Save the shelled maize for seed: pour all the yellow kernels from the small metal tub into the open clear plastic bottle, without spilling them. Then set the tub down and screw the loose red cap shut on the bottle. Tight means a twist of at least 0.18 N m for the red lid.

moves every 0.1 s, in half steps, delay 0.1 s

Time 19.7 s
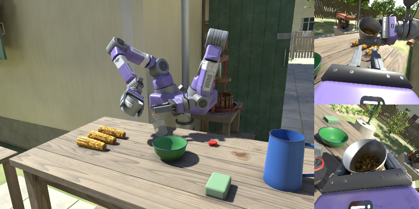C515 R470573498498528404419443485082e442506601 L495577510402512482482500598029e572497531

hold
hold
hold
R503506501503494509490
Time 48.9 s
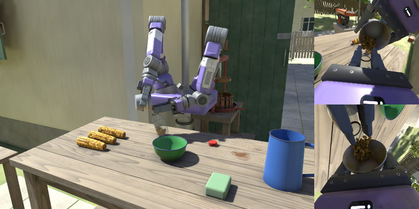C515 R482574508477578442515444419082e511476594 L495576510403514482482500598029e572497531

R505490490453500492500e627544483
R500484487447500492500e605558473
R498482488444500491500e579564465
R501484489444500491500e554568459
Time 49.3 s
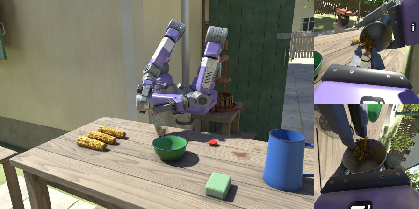C515 R482572506481552417510417445082e533487589 L495576510403514482482500598029e572497531

R501486491444498491500e531568454
R500486494444498491500e513570449
R501484496444500491500e500568449
R501486497453500492500e494558458
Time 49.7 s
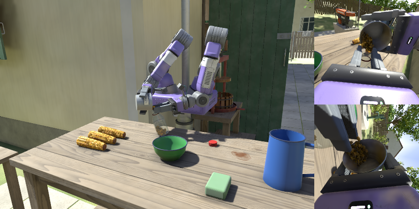C515 R483569504484521403506403478082e537499581 L495576510403514482482500598029e572497532

R501490497465500495500e492546469
R501494497480498496500e494526483
hold
hold
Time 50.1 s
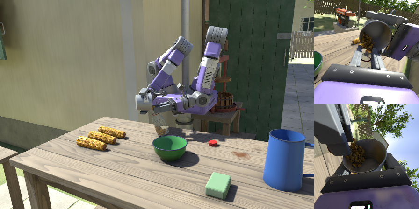C515 R483567504485499401502400500082e536509574 L495576510403514482482500598029e572497532

hold
hold
hold
hold
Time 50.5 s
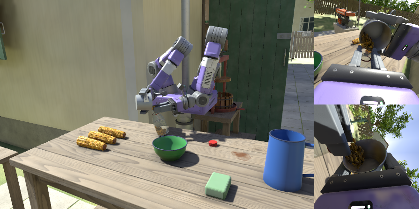C515 R483567504485500401502400500082e536508574 L495576510403514482482500598029e572497532

R501502497511500503500
R502506493527502506500
R504510488540502508500
R504512488549500509500e506442542
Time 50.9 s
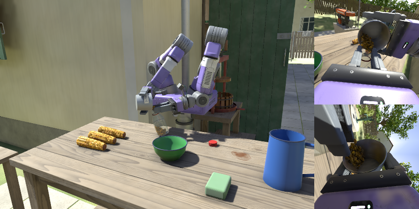C515 R483568503484512402505401487082e537505577 L495576510403514482482500598029e572497532

R503512489554500511500
R503512491556502511500
R501512491556502511500
R500512494554502511500
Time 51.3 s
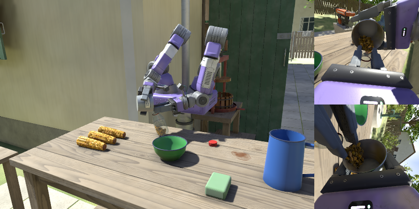C515 R484571500481549415512415449082e536492586 L495576510403514482482500598029e572497531

R497512499554502511500
R496510501552502512500
R493504504552502512500e367476498
R492502509554502511500
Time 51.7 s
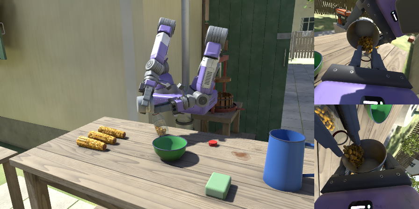C515 R484574499474576440517443420082e516481589 L495576510403514482482500598029e572497531

R496502514556502509500
R499504517554502510500
R500504519554502511500
R499504517556502511500
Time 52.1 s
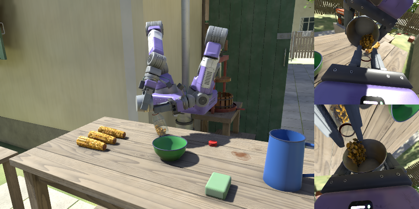C515 R483574503466592480519486403082e500487581 L495576510403514482482500598029e572497531

R497502516556502511500
R497500516554502511500
R498496513546502510500
R499496509532502508500
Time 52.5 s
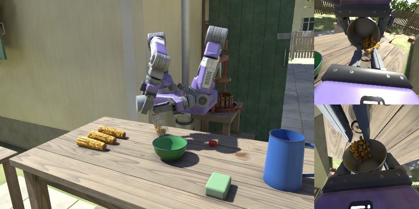C515 R482574506459590517518526405082e503504569 L495576510403514482482500598029e572497531

R500498506508502504500
R499500504482500497500
R499498503462498494500
R501498504449498492500
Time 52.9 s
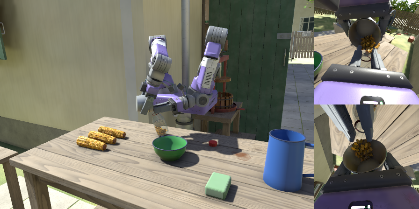C515 R482574506460591509518518403082e502498572 L495576510403514482482500598029e572497531

R501498504444498491500
R501496504446498490500
R501498504446496490500
R501498502446496490500
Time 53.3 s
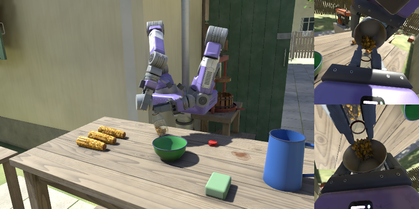C515 R482574507466589470519476405082e501481588 L495576510403514482482500598029e572497531

R501498502450496489500
R504498499454496490500
R505500496454498490500
R506496494453498491500e651546490
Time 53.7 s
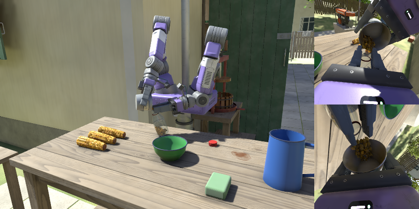C515 R482574507474576440518443420082e518478593 L495576510403514482482500598029e572497531

R504486488449498492500e631564482
R499482485444498491500
R500482487442496492500
R501484489442496492500
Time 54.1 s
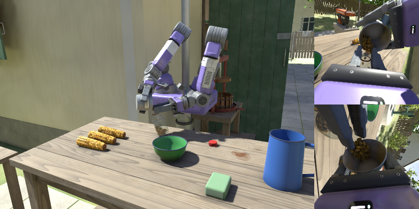C515 R483571505479547414514415449082e540493588 L495576510403514482482500598029e572497532

R502486493444496491500e523576454
R503486495444496491500e509576453
R503486495449496492500e497568454
R501486497458498493500e492554465
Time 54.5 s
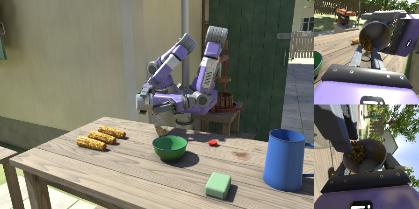C515 R483568504484511402509401487082e543508578 L495576510403514482482500598029e572497532

R500490500469498496500
hold
hold
hold
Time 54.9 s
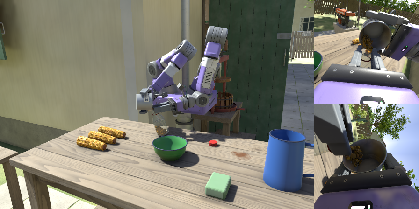C515 R483567504485498401507400501082e541513575 L495576510403514482482500598029e572497532

hold
hold
hold
hold
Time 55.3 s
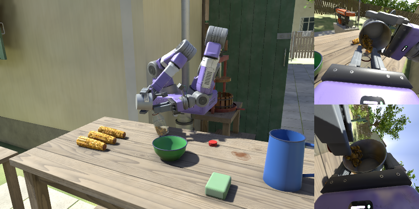C515 R483567504485498401507400501081e541513575 L495576510403514482482500598029e572497532

hold
hold
R501502497511500503500
R502506493527502504500
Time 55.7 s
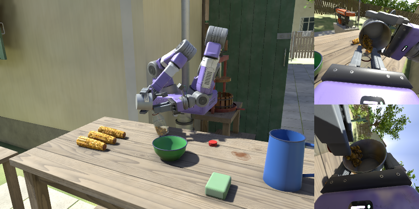C515 R483567504485501401508400498082e542512575 L495576510403514482482500598029e572497532

R503510491540504508500
R507512489549504509500e510440543
R504512488554504511500e500438544
R503512489556504511500e482434540
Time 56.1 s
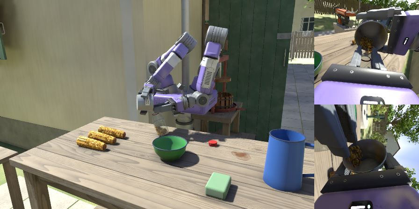C515 R484569501482529406513406469082e543503581 L495576510403514482482500598029e572497531

R499512492556504511500
R498512494554504511500
R496514499554504511500
R495510504554506511500
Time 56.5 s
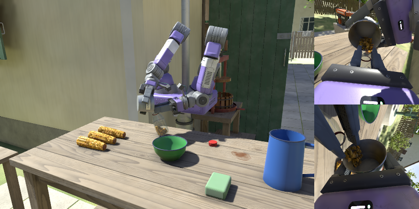C515 R484573500474566429519432429082e529485589 L495576510403514482482500598029e572497531

R492502507554506511500e357460501
R493498511554504511500e384490488
R497502516556504511500e425516472
R499504515554506511500
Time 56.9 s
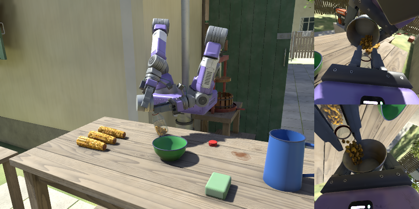C515 R483573501465586462521467408082e505482587 L495576510403514482482500598029e572497531

R499506517554506511500
R499504517556506511500
R497500516556506511500
R496498514552504510500
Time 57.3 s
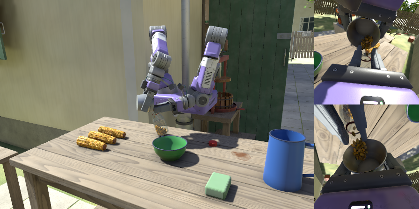C515 R482574505457590501518509402082e505495575 L495576510403514482482500598029e572497531

R498498513543504509500
R499496511532504506500 L500500500501500502500
R500498506505502503500
R499500503480498498500
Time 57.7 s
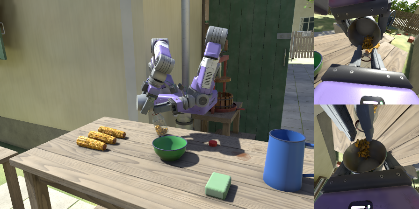C515 R482574506454586520515530406082e506506568 L495577510403513482482499598029e572497531

R501498504460496494500 L501498502498500501500
R502498506449494492500
R501498504446494490500
R501498504446494490500
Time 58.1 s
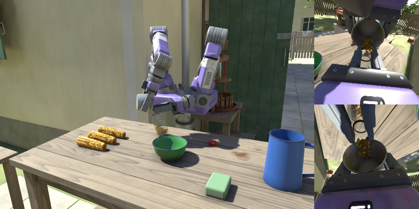C515 R482573507458590493519501402082e505491577 L495576510402513482482500598029e572497531

R499498504446494490500 L500500500501500502500
R499496503446494490500
R502498499448494490500
R505500496453494491500
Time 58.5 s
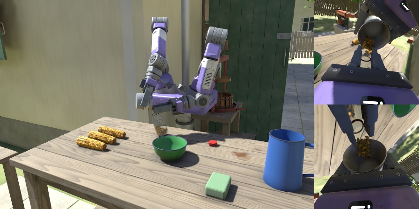C515 R482573508466580451521456413081e511477593 L495576510402512482482500598029e572498531

R509500495454494490500
R508492491453494491500e646564489
R502484487446494490500e618580480
R499484485444496491500 L498500501
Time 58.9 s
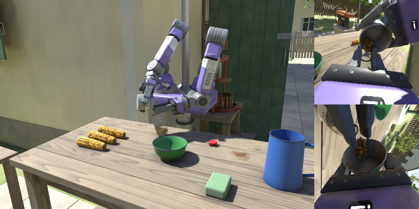C515 R483572506474560424520427435081e539489591 L495576510402512482482500598029e572498531

R500484487444494491500 L498500501499500503500
R503484491444494491500
R502486493444494491500e519580456
R503486495444494491500e508584453
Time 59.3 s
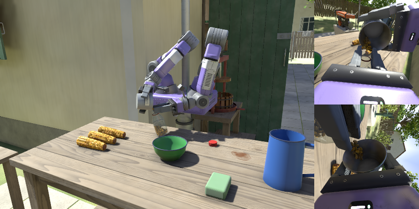C515 R483568504480526405516406471081e548506583 L495577510402511482482500598029e572499530

R503486497449494492500
R501488497460494494500
R502492499473496496500
hold
